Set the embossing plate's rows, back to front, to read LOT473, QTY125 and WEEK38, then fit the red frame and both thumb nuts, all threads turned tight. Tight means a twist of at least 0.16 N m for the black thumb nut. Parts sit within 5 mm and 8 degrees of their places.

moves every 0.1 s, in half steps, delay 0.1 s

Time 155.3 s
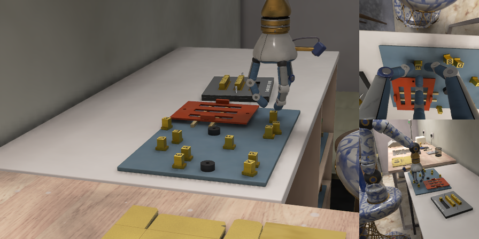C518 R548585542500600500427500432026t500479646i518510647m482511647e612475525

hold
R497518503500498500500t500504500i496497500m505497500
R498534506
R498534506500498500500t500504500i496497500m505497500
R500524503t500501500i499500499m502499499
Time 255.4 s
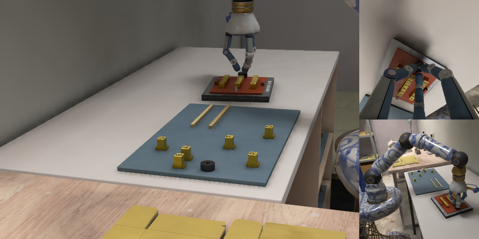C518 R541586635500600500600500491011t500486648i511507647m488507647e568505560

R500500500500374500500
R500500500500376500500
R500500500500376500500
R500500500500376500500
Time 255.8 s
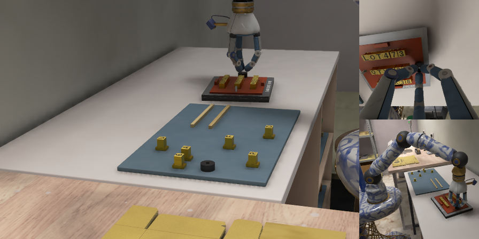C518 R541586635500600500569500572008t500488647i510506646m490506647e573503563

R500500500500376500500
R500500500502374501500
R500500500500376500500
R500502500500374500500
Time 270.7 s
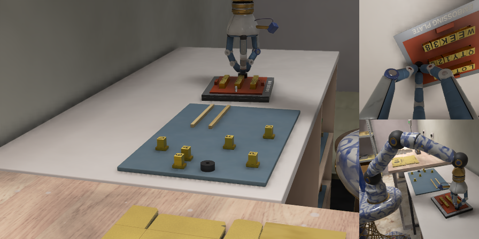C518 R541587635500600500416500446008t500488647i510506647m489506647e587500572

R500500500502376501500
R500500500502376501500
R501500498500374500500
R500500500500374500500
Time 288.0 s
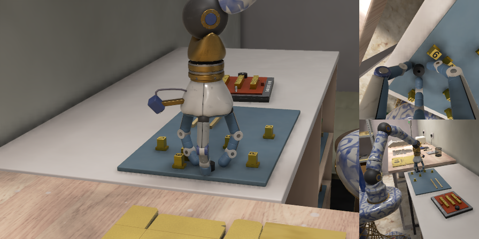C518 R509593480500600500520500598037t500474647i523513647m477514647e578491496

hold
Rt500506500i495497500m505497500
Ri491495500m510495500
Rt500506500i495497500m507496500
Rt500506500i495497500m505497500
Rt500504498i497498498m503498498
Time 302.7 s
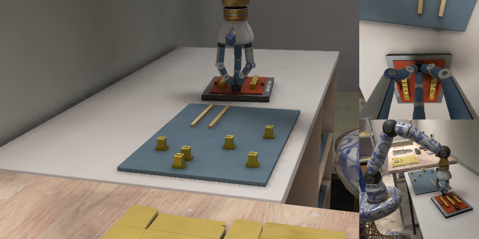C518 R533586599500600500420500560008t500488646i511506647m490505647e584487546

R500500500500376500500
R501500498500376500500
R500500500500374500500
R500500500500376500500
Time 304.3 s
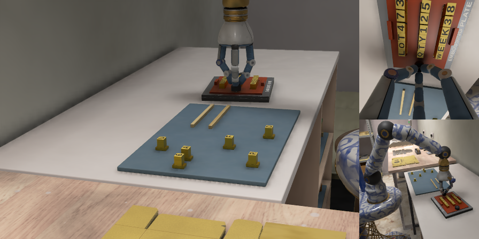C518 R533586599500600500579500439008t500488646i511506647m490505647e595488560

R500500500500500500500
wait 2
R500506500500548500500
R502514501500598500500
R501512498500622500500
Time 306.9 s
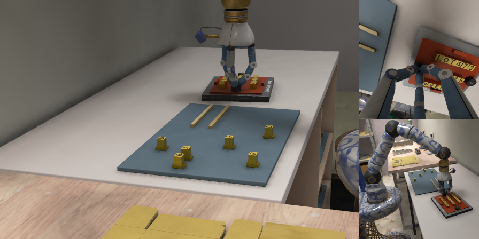C518 R533587599500600500551500586006t500489647i510506647m491506647e579489542

R500510500500622500500
R498510499500624500500m498500501e469516475
R498510499500624500500
R498510499500624500500t500497502
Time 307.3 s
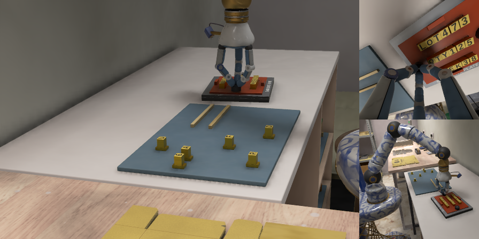C518 R533587599500600500599500516007t500488646i510505646m491506646e575490537

R500510500498618499500t500499501i502502502m497500502
R499510502500590500500t500502500
R499510502500552500500t500503499i502503502
R500510500500524500500
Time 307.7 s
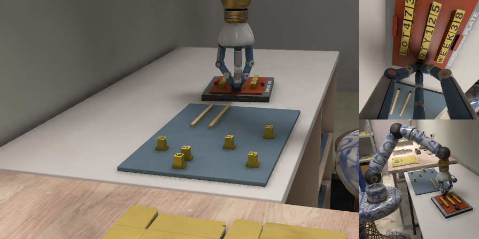C518 R533587599500600500585501447008t500487648i510505646m491506646e570493533

hold
Rm497501501
Rt500501499
R500508500501492498500i503504502
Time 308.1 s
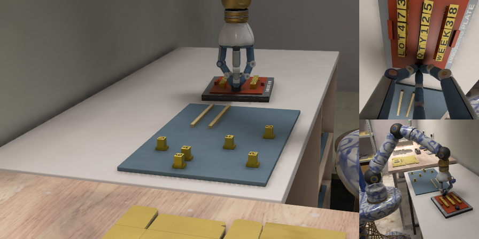C518 R533587599499600500581500442007t500488647i509505646m490505646e569494532

R498500499501450498500
R498490499500404500500m497501502
R500488500500380500500
R500494500500376500500i500499500m501500500
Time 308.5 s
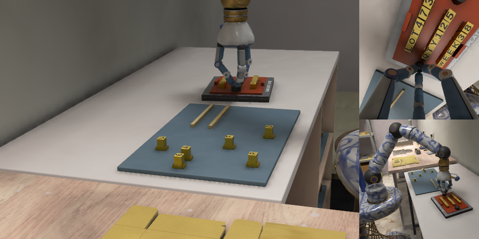C518 R533586599500600500598500482011t500488646i512508648m488506648e571492534

R498500499500376500500i499498499m502500499
R500500500500376500500i498497498
R501498498500376500500
R501500498498374499500
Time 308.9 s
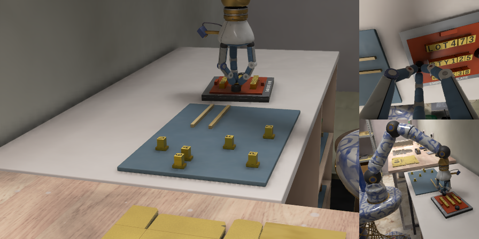C518 R533586599500600501576500565009t500488646i511506647m489506647e577489538

R500502500500374500500
R499502502500374500500
R500500500500374500500
R500500500500376500500
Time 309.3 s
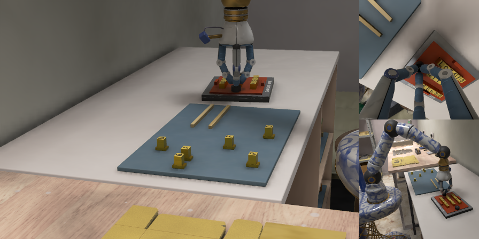C518 R533586599500600501497499600008t500488646i510506646m489506647e581488542

R500500500500376500500
R500500500498376499500
R500500500498374499500
R500502500500376500500
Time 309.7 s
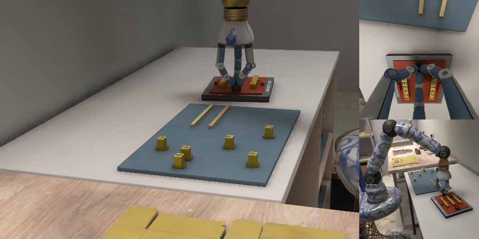C518 R533586599500600500420500560008t500488646i510506646m489506647e584487546

R500502500500376500500
R500500500500374500500
R500500500500376500500
R500500500500376500500
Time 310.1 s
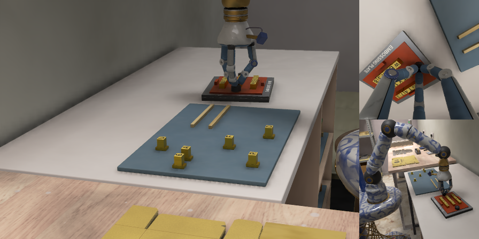C518 R533586599500600500403500476008t500488646i510506646m489506647e587487550

R500500500500374500500
R500500500500374500500
R500500500500376500500
R500500500500376500500
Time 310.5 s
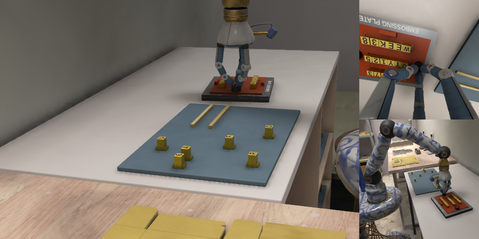C518 R533586599500600500458500409008t500488646i510506646m489506647e590487554

R500502500500374500500
R501502498500376500500
R501500498500376500500e511502512
R500500500502384501500
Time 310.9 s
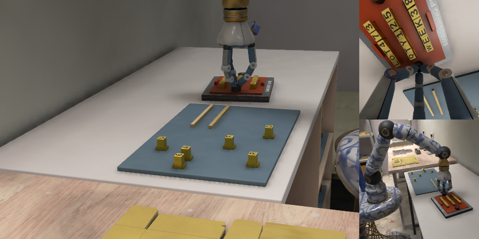C518 R533587598500600500545500411008t500488646i510506646m489506647e593488558

R500500500502426501500
hold
R500498500500496500500
hold
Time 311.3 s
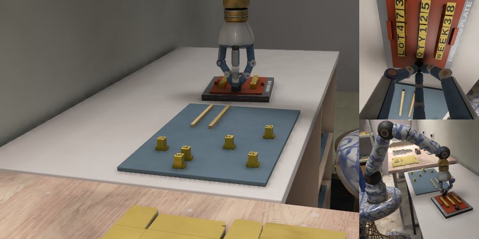C518 R533587598500600501579500439008t500488646i510506646m489506647e595488559

hold
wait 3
R502508501499548502500
R502514501497596500500
R499512502498620499500
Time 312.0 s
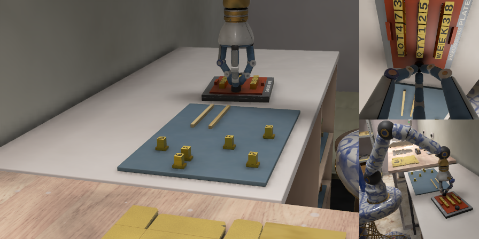C518 R533587599500600500571500430008t500488646i510506646m489506647e594488559

R499510502498624499500m500499500
R500510500500622500500i500500501
R500510500498624499500t500499501
R500510500498624499500
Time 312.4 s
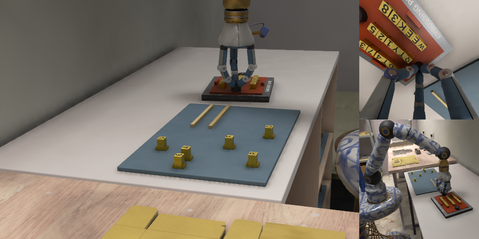C518 R533587599499600500494500400007t500489646i510506646m490507646e591487555

R502510501498622499500
R503510500498622499500
R501510498498624499500i501500501
R501510498498624499500m501499501
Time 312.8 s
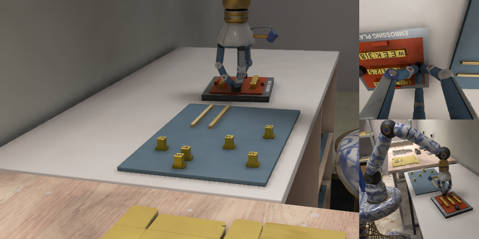C518 R533587599499600500419499441006t500489646i509506646m490506646e588487552

R501510498498626499500t500498501
R501510498498624499500
R501512498498622499500t500498501i502500501
R501512498498624499500
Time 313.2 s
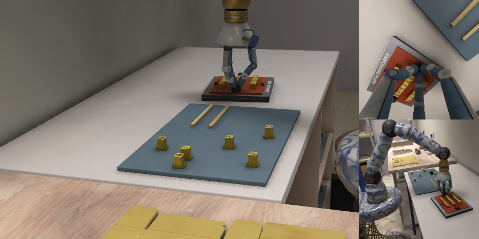C518 R533587599499600501403499524006t500489646i509506647m490506647e585487548

R503512497497624497500t500498501
R503512497498624499500
R501512496498622499500t500497501
R500512497498622499500m499499500
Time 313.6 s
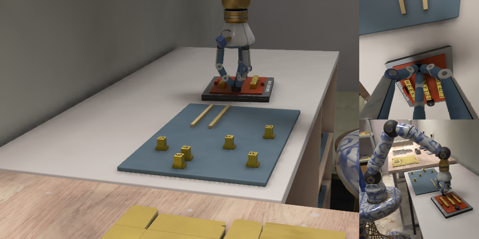C518 R533587599500600501458499591006t500489647i510506647m491506647e582488545

R500512497498624499500
R500512497498624499500
R500512497500624500500
R500512497500622500500
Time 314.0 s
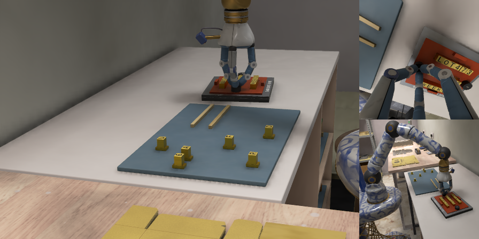C518 R533587599500600500542500591007t500488646i510506647m491506646e578489541

R498512496500622500500i502501501m499499501
R497512497498622499500m498499501
R498512499498622499500
R498512499498624499500
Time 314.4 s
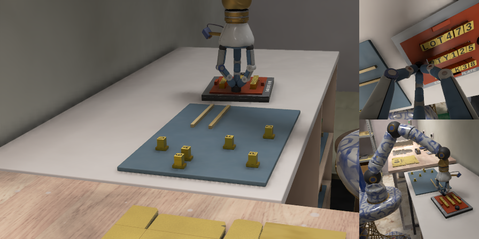C518 R533587599500600500596500527007t500488646i510506646m491506646e574491537

R498512499500618500500t500499502
R498510499501590498500m498500501
R497510500501556498500
R500512500498524499500t500498501
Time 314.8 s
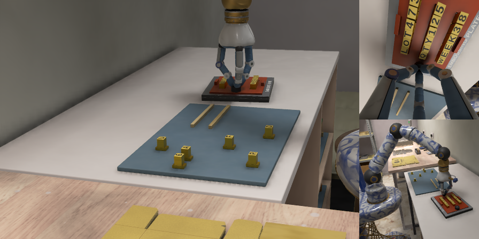C518 R533587599499600500587501451007t500489647i510506647m490505647e570493533

R500512500498508499500t500497501m498500500
hold
hold
R500500500498450499500t500497501
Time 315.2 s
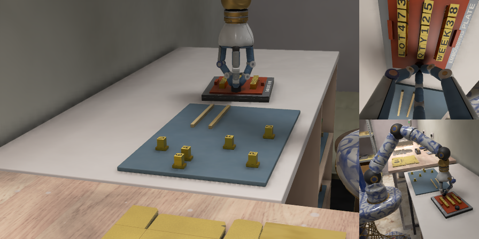C518 R533587599499600500581501441007t500489647i510506647m490506646e569494532

R500490500498400499500
R500490500500376500500t500497501i501500500m500500501
R501494498502376501500t500501499i499499499m501500500
R501500498500374500500
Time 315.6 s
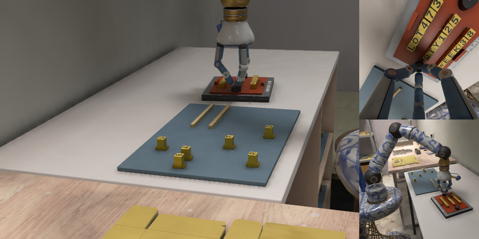C518 R533586599500600500600500493010t500486648i511506647m489506647e572492535

R500500500500374500500t500502499
R499500502500376500500
R500500500500374500500
R500500500499376502500
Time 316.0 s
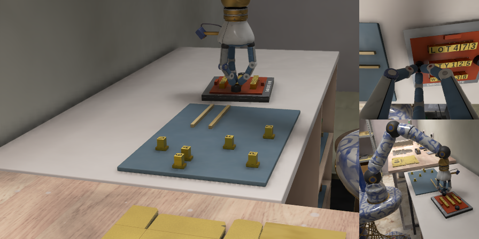C518 R533586599500600500568500574008t500488646i511506646m489506647e577489539

R500500500499376502500
R500502500500374500500
R500500500500374500500
R500500500500374500500
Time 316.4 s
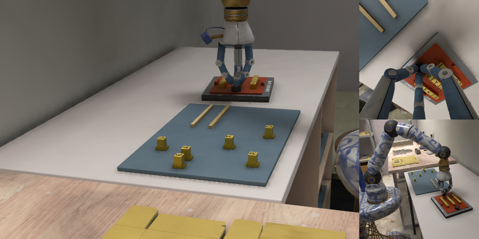C518 R533586599500600500486500599008t500488646i511506646m489506647e581488544

R500500500500378500500
R501502498500378500500
R500502500500374500500
R500500500500376500500
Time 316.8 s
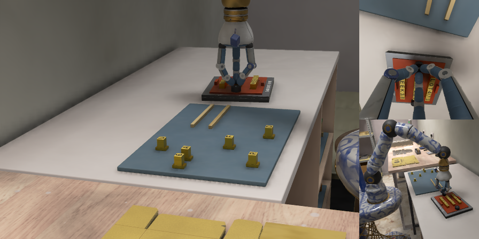C518 R533586599500600500414500551008t500488646i511506646m489506647e585487547

R500500500500374500500
R500500500500374500500
R500500500500374500500
R500500500500376500500
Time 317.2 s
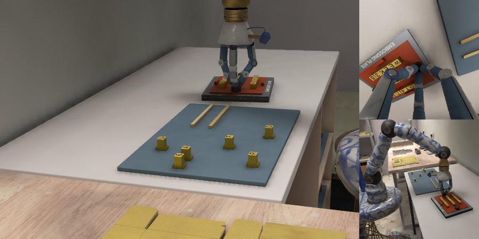C518 R533586599500600500407500464008t500488646i511506646m489506647e588487551

R500500500500376500500
R500502500500374500500
R500502500500376500500
R500500500500376500500
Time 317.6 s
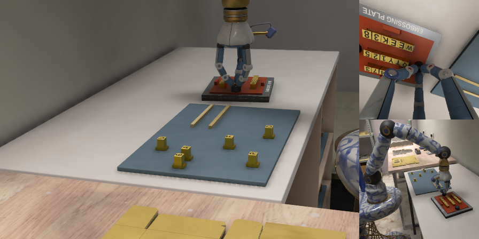C518 R533587599500600500469500405008t500488646i511506646m489506647e591487555

R502500501500376503500
R501500498500374503500e513500513
R501500498500384500500
R500500500500424500500e510504516
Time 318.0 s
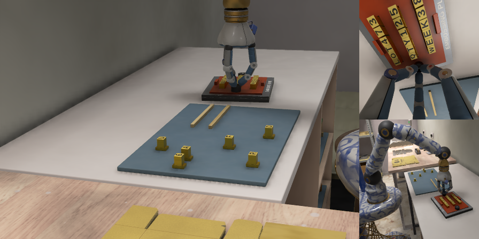C518 R533587599500600500554500416008t500488646i511506646m489506647e594488558

hold
hold
hold
R498506499500548500500
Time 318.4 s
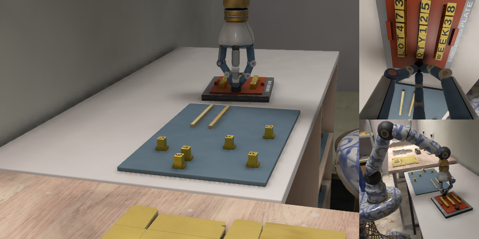C518 R533587599500600500579500439008t500488646i511506646m489506647e595488560

R498512499500596500500
R498510499500622500500
R500510500500624500500
R500510500498622499500i499501501
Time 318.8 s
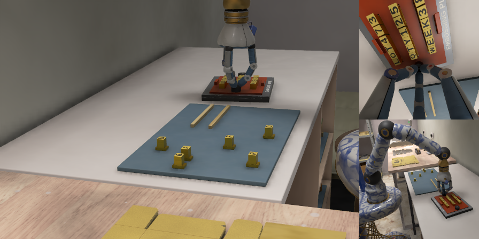C518 R533587599499600500536500407007t500488646i510505646m490506646e593488558

R501510498498624499500
R501510498498624499500
R501510498498622499500t500500501i500501501
R501510498498624499500
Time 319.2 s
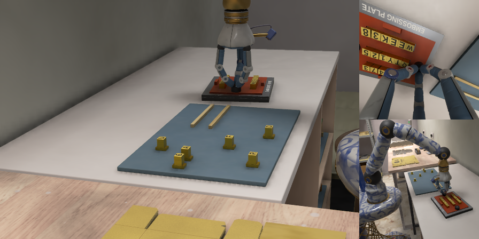C518 R533587599499600501452500413007t500488646i509505646m489505646e590487554

R501510498498622499500i501501501
R500510497498622499500
R500510497498624499500i502500501
R500510497498624499500t500498501i503500501
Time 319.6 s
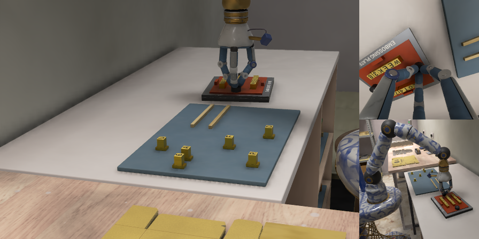C518 R533587599500600501402500481006t500490646i508506646m489506646e587487550

R500510497500624500500m501501501
R500510497500622500500
R500510497499624502500t500497501i503499501
R500510497497624500500i503499501
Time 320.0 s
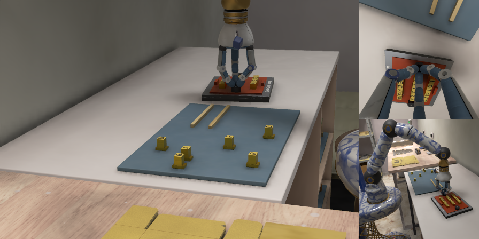C518 R533587599500600501422499563006t500490646i509506646m490506647e584488547

R500510497497624500500
R500510497498624499500t500497501i503500501
R498510496500622500500m500499501
R498510496500624500500m499499501
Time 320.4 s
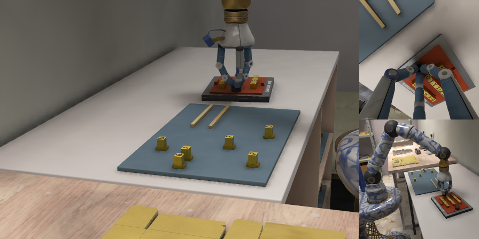C518 R533587599500600500499500600007t500489646i510506647m491507647e580488544

R498510496500624500500t500501500
R498510499500624500500
R498510499499624502500m498499501
R498510499499624502500m497499501
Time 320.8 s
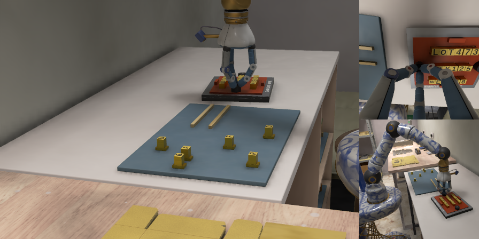C518 R533587599500600501576499565007t500488647i511506647m492506646e577490539

R498510499500624500500
R498510499498622499500
R498510499500618500500t500501499i501501501m496499501
R498510499500588500500
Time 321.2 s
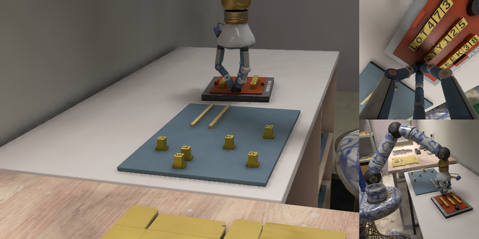C518 R533587598500600500598500483007t500487647i511505646m492506646e572492535

R498510499500554500500i501501502
R497508500500524500500t500502499
R498508499500508500500i502502502m496500502
R498510499i502502502
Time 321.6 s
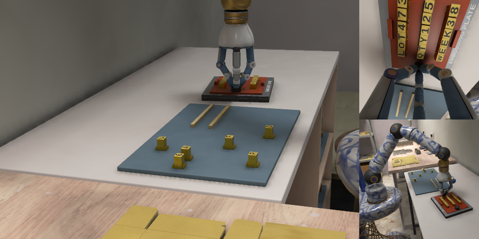C518 R533587599500600501581500442007t500487647i510505646m490505646e569494532

Rt500503499
R498508499498492499500m496500502
R498498499498450499500
R498490499500404500500i503502502
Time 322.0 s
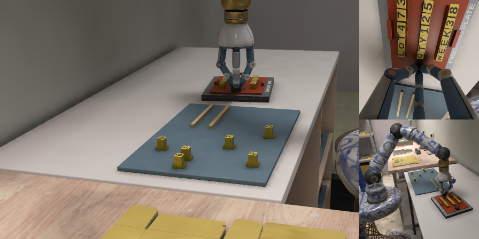C518 R533587599500600500582500443007t500487647i509505646m490505646e569494533

R500490500500380500500
R500494500500374500500t500499500i500500499m502501499
R500500500499376502500i499499499
R500500500499376502500i498499499
